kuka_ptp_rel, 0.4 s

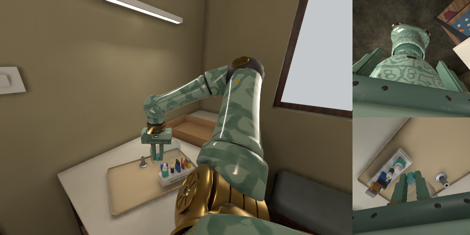R joints 47 130 -51 118 137 -75 98, 307 -547 120, 1 0 -100, 99 13 1, 17. L joints 144 21 -92 120 164 -98 125, 324 36 235, -12 -1 -99, 0 -100 1, 110. Torso joints 179. Base. Head -81 21. Camera 156 -92 470, 15 -92 -35, -99 -16 0

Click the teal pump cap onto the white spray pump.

R: PTP_REL {A1 3.22, A2 3.32, A3 -4.80, A4 2.86, A5 -0.70, A6 1.83, A7 -2.81}
R: GRIP(9.1)
L: PTP_REL {A1 0.03, A2 0.03, A3 0.02, A4 0.06, A5 0.01, A6 0.02, A7 0.02}
